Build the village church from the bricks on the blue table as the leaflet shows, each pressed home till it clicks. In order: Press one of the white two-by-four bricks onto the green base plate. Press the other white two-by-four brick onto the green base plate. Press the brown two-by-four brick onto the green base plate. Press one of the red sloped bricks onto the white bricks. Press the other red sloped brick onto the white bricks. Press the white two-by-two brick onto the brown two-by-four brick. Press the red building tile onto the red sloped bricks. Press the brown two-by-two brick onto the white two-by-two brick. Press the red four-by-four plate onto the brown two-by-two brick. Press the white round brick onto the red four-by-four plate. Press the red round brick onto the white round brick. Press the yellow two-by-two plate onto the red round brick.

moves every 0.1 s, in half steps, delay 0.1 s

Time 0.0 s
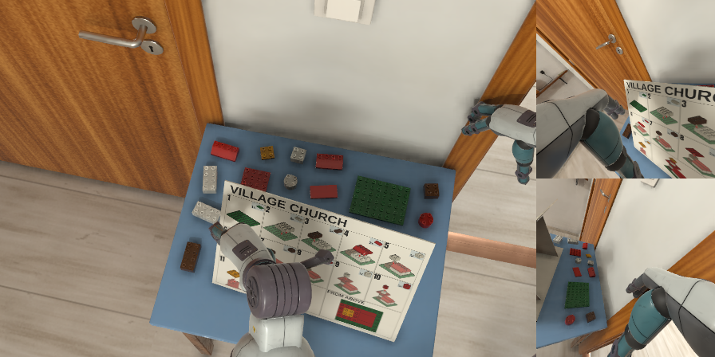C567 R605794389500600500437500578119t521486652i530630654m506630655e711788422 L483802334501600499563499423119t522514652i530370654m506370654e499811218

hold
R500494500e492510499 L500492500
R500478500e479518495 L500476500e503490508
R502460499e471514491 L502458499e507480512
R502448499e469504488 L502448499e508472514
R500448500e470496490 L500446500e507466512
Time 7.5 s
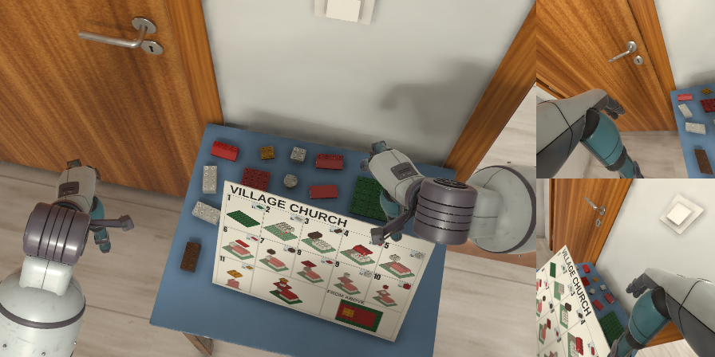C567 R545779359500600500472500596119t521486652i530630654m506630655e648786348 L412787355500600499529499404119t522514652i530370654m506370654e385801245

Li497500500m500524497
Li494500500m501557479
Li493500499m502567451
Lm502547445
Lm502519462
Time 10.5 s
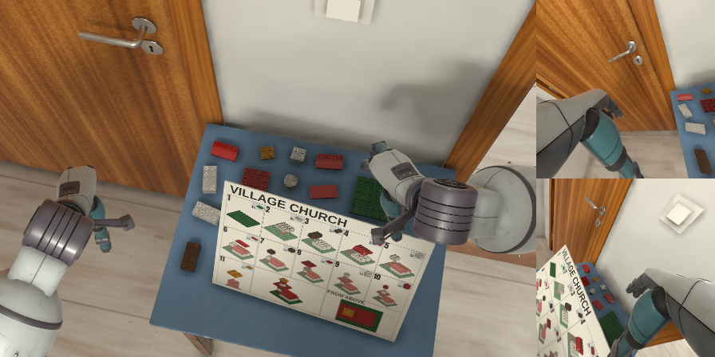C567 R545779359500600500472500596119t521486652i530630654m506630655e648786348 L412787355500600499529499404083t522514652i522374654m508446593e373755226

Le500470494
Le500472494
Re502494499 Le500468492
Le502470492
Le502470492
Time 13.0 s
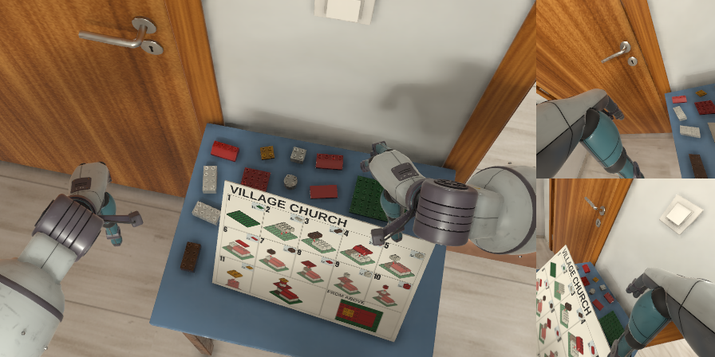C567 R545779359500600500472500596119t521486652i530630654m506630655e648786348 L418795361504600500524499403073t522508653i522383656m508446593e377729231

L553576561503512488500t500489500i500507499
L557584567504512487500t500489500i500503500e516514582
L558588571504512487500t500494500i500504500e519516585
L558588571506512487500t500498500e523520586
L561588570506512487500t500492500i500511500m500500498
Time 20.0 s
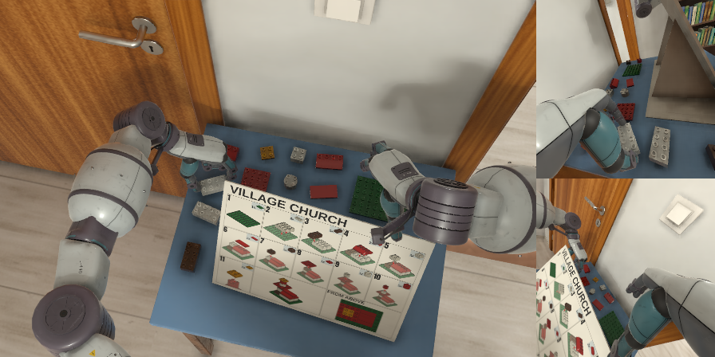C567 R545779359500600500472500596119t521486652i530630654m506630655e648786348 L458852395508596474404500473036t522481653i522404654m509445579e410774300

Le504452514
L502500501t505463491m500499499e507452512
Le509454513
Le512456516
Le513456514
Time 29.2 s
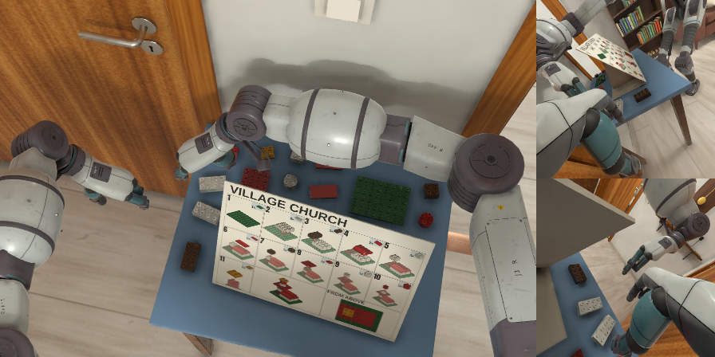C567 R456838395497599513404501474052t522508653i521607654m509555593e588769364 L410838377500600500401500513050t522490653i521394655m508446593e390759278

R500562500e495532496
R500540500e499520498
R500516500
hold
hold
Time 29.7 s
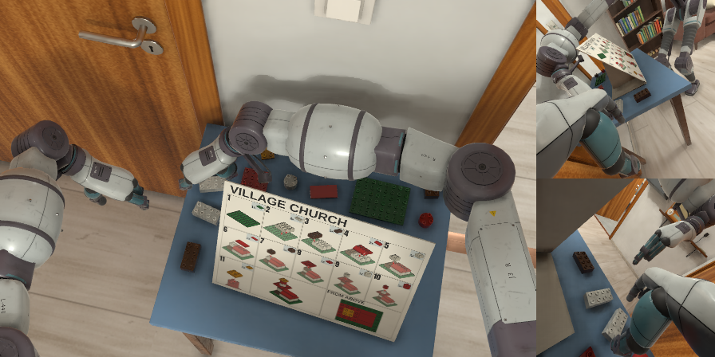C567 R456847395497599513404500474052t522508653i521607654m509555593e587774364 L410838377500600500401500512050t522490653i521394655m508446593e390759278

hold
R500502500
hold
hold
hold
R503502505492508500500
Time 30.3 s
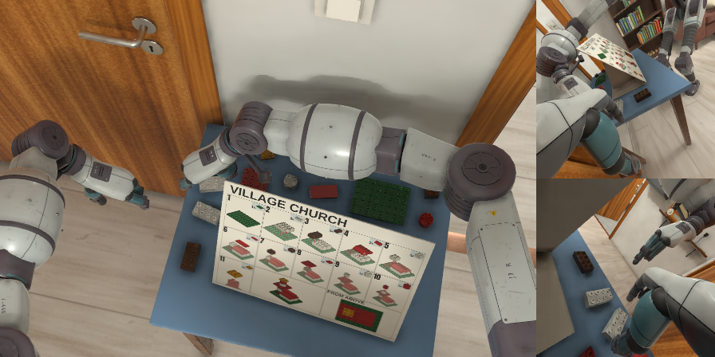C567 R456847395497599513404500474052t522508653i521607654m509555593e587774364 L410838377500600500401500512050t522490653i521394655m508446593e390759278

R505506510484518497500
R507510512482522497500
R505512512486520498500
R504518507490514499500
R501522504494508500500
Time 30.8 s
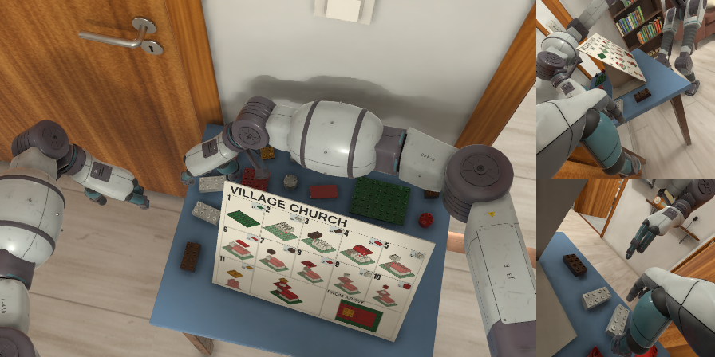C567 R458850397500600501401500489052t522509653i521607654m509555593e587776363 L410838377500600500401500512050t522490653i521394655m508446593e390759278

R500522500
R499516502e496500499
R502512501e500496500
R500506500e500498500
Re500504500
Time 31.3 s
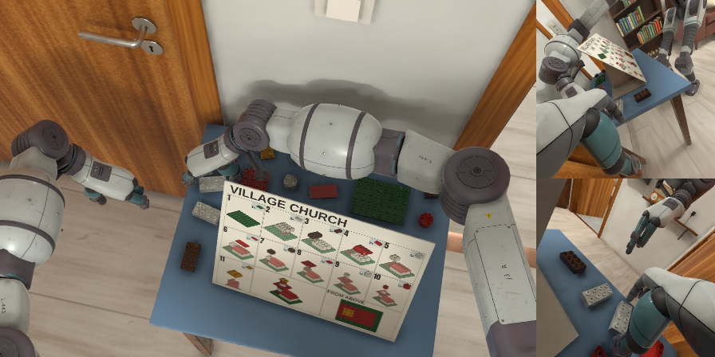C567 R458854397500600500400500490052t522509653i521607654m509555593e586778363 L410838377500600500401500512050t522490653i521394655m508446593e390759278

R499500502
hold
hold
Rt500503500i500497500
Rt500506500i500494500
Rt500509500i500491500
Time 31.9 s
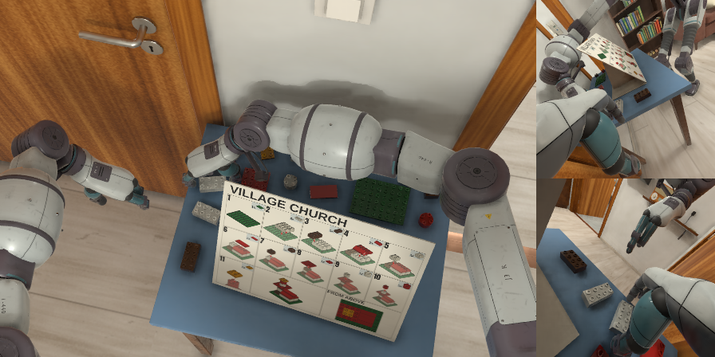C567 R458854397499600500400499490048t522511653i521604654m509555593e586778363 L410838377500600500401500512050t522490653i521394655m508446593e390759278

Rt500511500i500489500
Rt500511500i501489500
Rt500499500i500499500
Rt501511499i502488499m500500498
Rt501526496i503474496m500499496
Rt503537492i505465491
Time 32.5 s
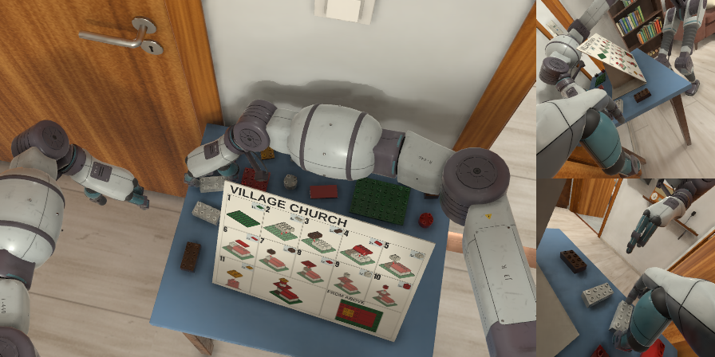C567 R458854397500600500400499490037t522518653i522596655m509554591e586778363 L410838377500600500401500512050t522490653i521394655m508446593e390759278

Ri505466492m500500496
Rt503538491i505464491m500500496
R500494500m500500496
R502484499m500500496
R509462498500502500500
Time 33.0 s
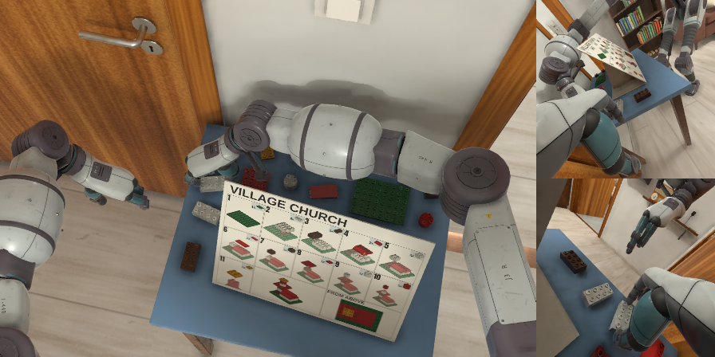C567 R458853397500600500400500490036t521519653i521596654m509554585e586777363 L410838377500600500401500512050t522490653i521394655m508446593e390759278

R525444499m500500496
R563450498500506500500e571462506
R605474498498512499500m500500497e608468501
R628492498498514499500m500501498e629476492
R632498497498514499500e630486484
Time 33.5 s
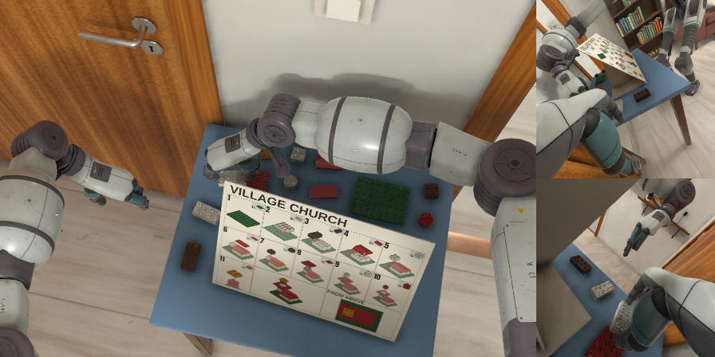C567 R477844397500600500400500498036t521519653i521596654m509554580e607769364 L410838377500600500401500512050t522490653i521394655m508446593e390758278

R629504494498512499500e623492478
R628502496498512499500e621490471
R628500496498514499500e616488465
R630500497498514499500e614490459
R628500496498514499500e610492453
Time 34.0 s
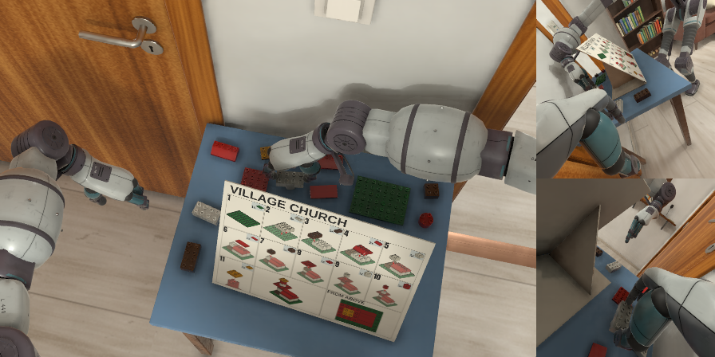C567 R510844396499600500401499510036t521519653i521596654m509555580e639766356 L410838377500600500401500512050t522490653i521394655m508446593e390759278

R628502496499512498500e607492448
R628504496499512498500e602494443
R624508495498512499500e597494439
R611514497498512499500e584498441
R592520498498510499500e562502454
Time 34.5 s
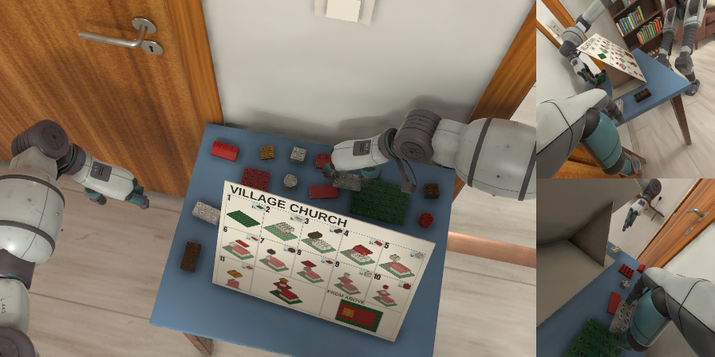C567 R542845395499600500402499521036t521519653i521596654m509555580e665765341 L410838377500600500401500512050t522490653i521394655m508446593e390759278

R563520498498506499500
R540518499501504498500
R521510500
R511506499
R504502499498500499500
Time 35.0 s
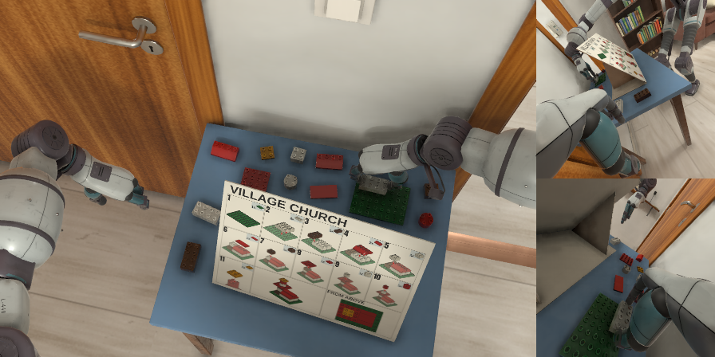C567 R553849395500600500403500525036t521519653i521596654m509555580e672766335 L410838377500600500401500512050t522490653i521394655m508446593e390759278

hold
hold
hold
hold
R502506492
R504512487499502502500
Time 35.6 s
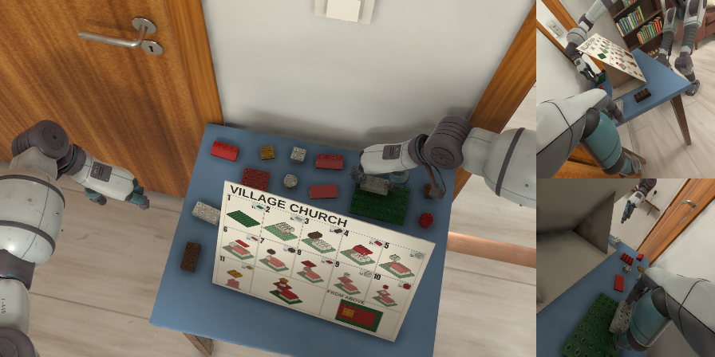C567 R553849394500600499403500525036t521519653i521596654m509555580e672766335 L410838377500600500401500512050t522490653i521394655m508446593e390759278

R503514488
R501510496
R500506500
R500506500
hold
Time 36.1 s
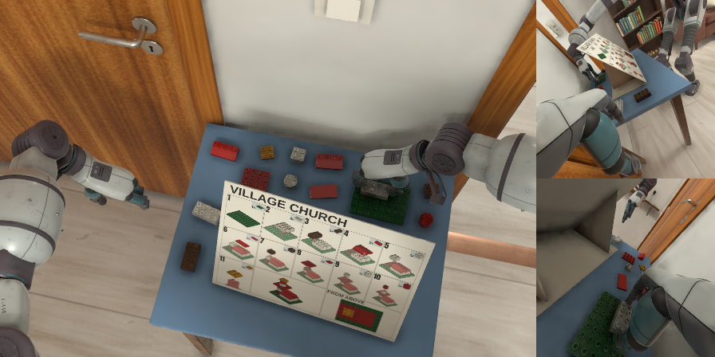C567 R553852393499600499403499526036t521519653i521596654m509555580e673767334 L410838377500600500401500512050t522490653i521394655m508446593e390759278

R500504500
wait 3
R502502499
R502498499
R502498499
hold
R500502500
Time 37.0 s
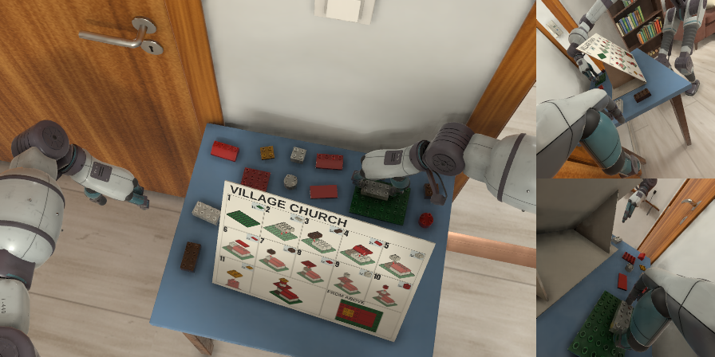C567 R554851392499600499403500526036t521519653i521596654m509555580e674767334 L410838377500600500401500512050t522490653i521394655m508446593e390759278

R500504500
R500504500
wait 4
R501508498
R499512496
R499516496
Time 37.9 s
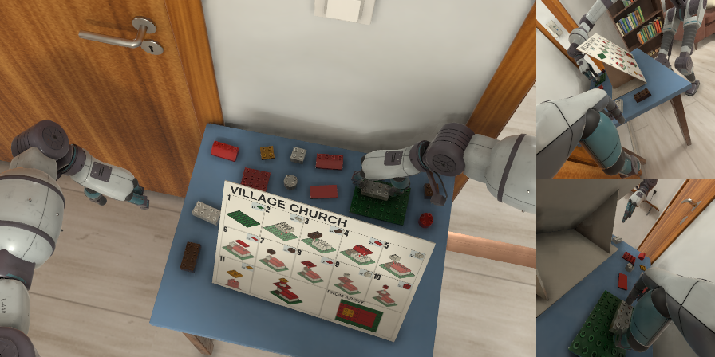C567 R554852392499600499403499526036t521519653i521596654m509555580e674767334 L410838377500600500401500512050t522490653i521394655m508446593e390759278

R499520496
R501520498
R502522501
R503522505
R502522507
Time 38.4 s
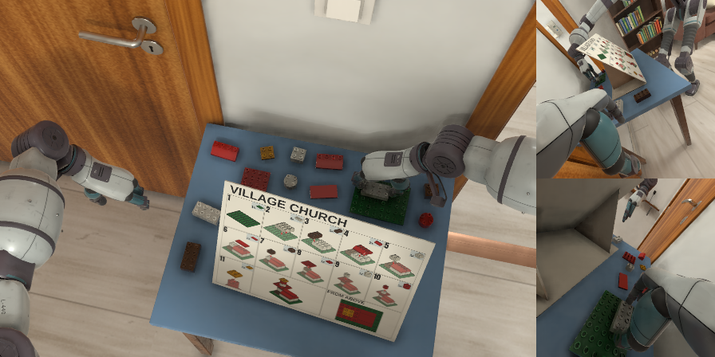C567 R554853392499600500403499526036t521519653i521596654m509555580e673768334 L410838377500600500401500512050t522490653i521394655m508446593e390759278

R503522505
R501524502
R502526501e494498505
R501526498e498502501
R500518500e500502500
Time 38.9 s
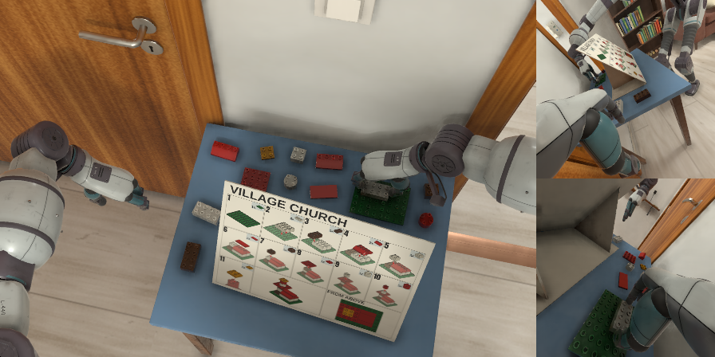C567 R554853392499600500403499525036t522519653i521596654m509555580e673767334 L410837376500600500401500512050t522490653i521394655m508446593e390759278

R502508501
R502508501
hold
hold
R500504500t502529495i504472494m500501499 L529504500502506499500t500501500i500499500
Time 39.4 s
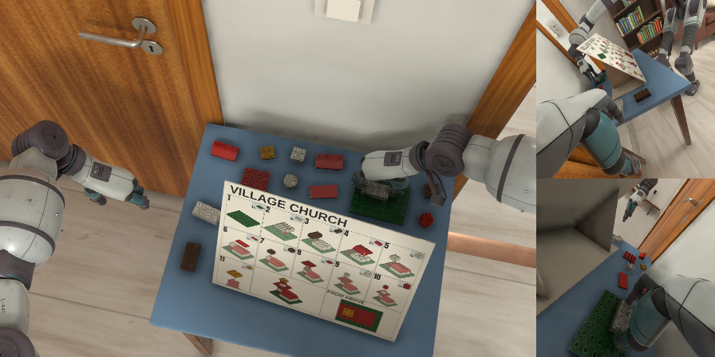C567 R554853392499600499403499525036t521519653i521596654m509555580e673767334 L410838377500600500401500512050t522490653i521394655m508446593e390759278

R500500500t500510499i501490499m500500499 L560508501504512499500e501500502
Rt500499500i500501500m500499500 L596512501507518498500e505496506
R502500501m500499501 L615512500511522497500e507498512
R502494501 L626516497511526497500e510506515
R500486500t500499500i501500500 L624518497511526497500e513508519
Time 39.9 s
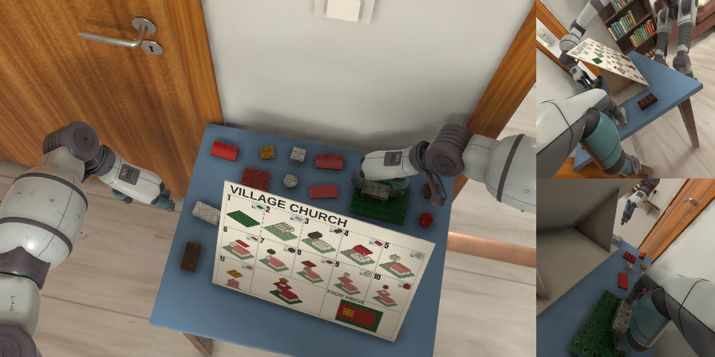C567 R554853392499600499403500526039t521517653i521598654m509555579e673766334 L430840377501600506404500526051t522491653i521393655m508446593e392759280

R498466499t500498500i500502500 L611518497510522495500e515512521
R498448501t500494500i500506500m500500504 L592518500508518494500e515514519
R489434503t500492500i500509500m500500507 L559524499503512497500e513516514
R476432503t500495500i500506500m500500507 L530522498502506499500e507512510
R469448506i500502500m500500507
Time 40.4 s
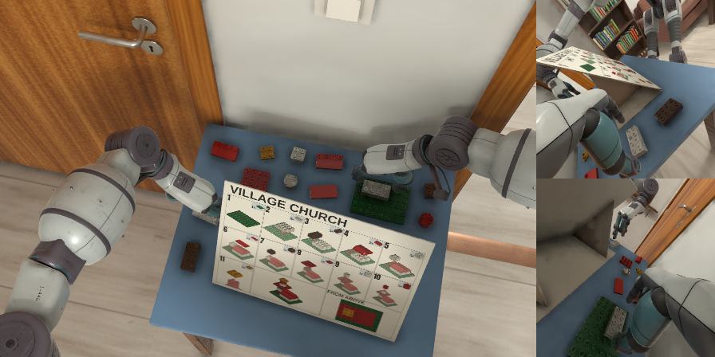C567 R553841393499600500403499526049t521510653i521605655m509554585e674762334 L454845377505599512409499541051t522491653i521393655m508446593e395762285

R471470506t500501500m500500506 L502504501
R482486505m500500505
hold
hold
R501500498500498500500
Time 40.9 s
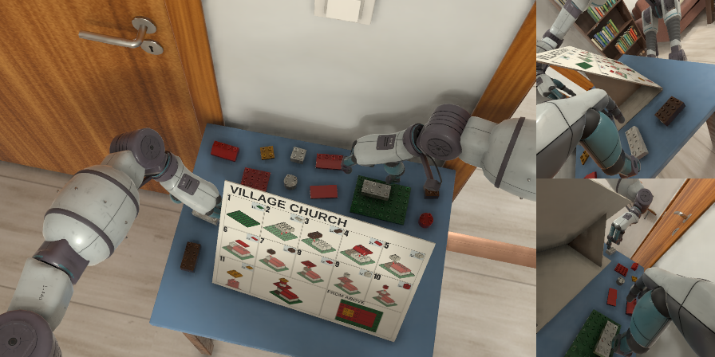C567 R548835394499600499403499526050t521510653i521606655m509554592e671761337 L454846377505599512409500542051t522491653i521393655m508446593e395762285

hold
hold
L499510502
L501520502
L503528503501502498500
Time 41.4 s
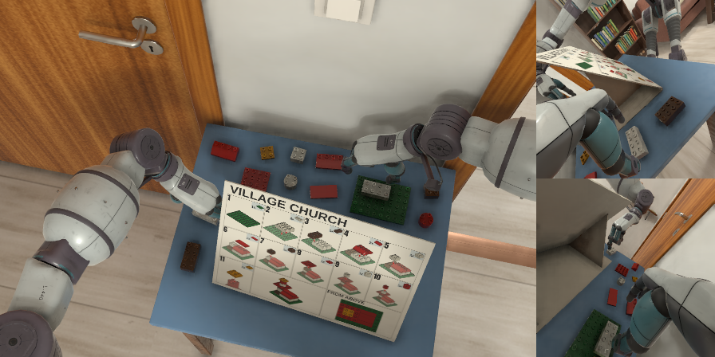C567 R548835394499600499403499525050t521510653i521606655m509554593e671761337 L454847377505599512409500542051t522491653i521393655m508446593e395763285

L502528501
L500526500500500500500
R500500500 L500518500
L500512500
L498508499
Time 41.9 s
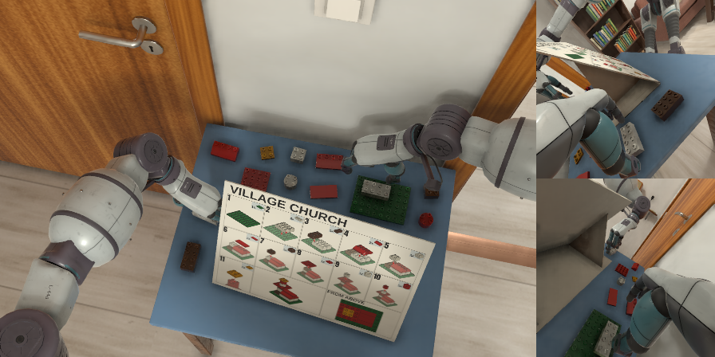C567 R548835394499600499403500525050t521510653i521606655m509554593e671761337 L455853378506599512409500542051t522491653i521393655m508446593e396767286

hold
L500502500
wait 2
Lt500496500i500503500
Lt500493500i500507500
Lt500490500i500510500
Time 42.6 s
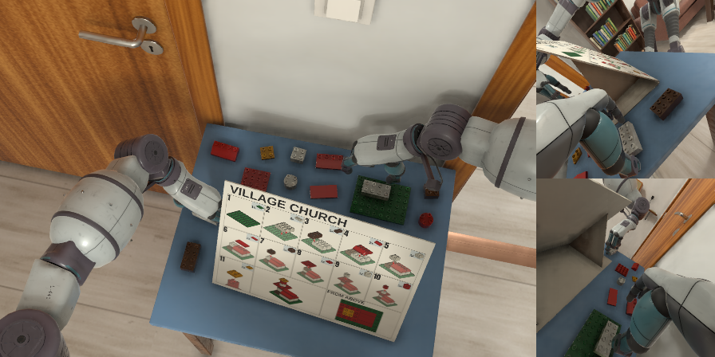C567 R548835394499600499403499525050t521510653i521606655m509554593e671761337 L455854378506599512409500542049t522489653i521395655m508446593e396767286

Lt499489500i500511500
Lt500490500i501511500
Lt500496500i501506500
Lt502483497i503519497m500500497
Lt503469494i505532493m500501496
Lt503464492i505535491
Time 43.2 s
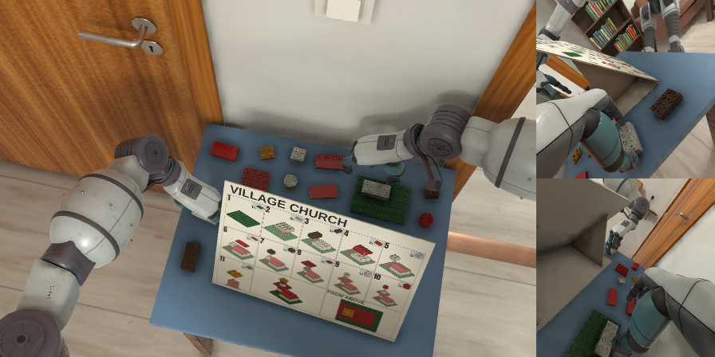C567 R548835394499600499403499525050t521510653i521606655m509554593e671761337 L455854378506599512409500542037t522482653i522404655m508446591e396767286

Lt503462491i505537490m500500496
L500498500m500500496e501492502
L500492500m500500496
L502482509500498500500m500500496
L505470524500496500500
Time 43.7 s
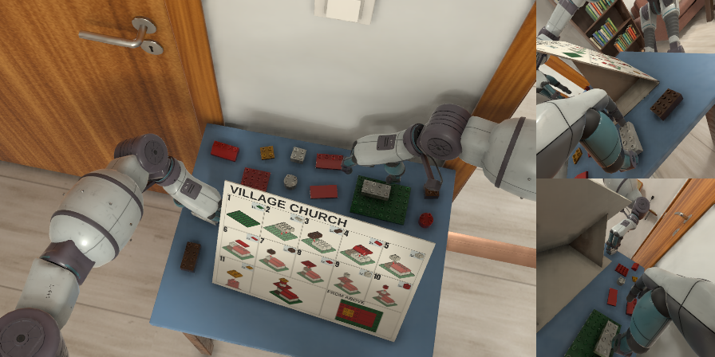C567 R548835394499600499403499525050t521510653i521606655m509554593e671761337 L455853378506599512409500542035t521481653i522404655m509446585e396765286

L508470557500490500500m500500496
L515488592500484500500e551502561
L517506605500482500500t504462491m500499497e565508571
L517512597500482500500e564512565
L512510572500486500500
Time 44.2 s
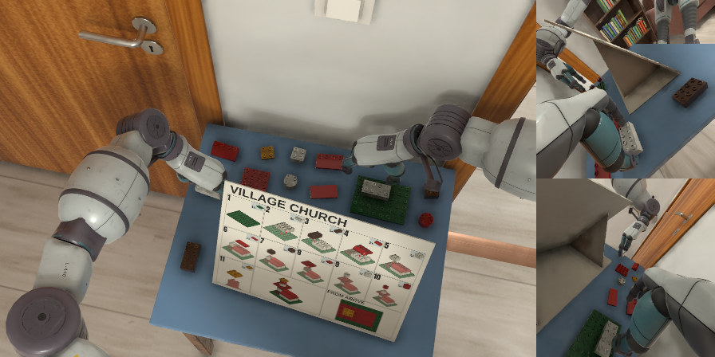C567 R548835394499600499403500525050t521510653i521606655m509554593e671761337 L457850397505599512405501532036t522481653i522405655m509445580e409766300

L507508546502490501500
L503506526
R500500500 L500504515
L500502508502498501500
hold
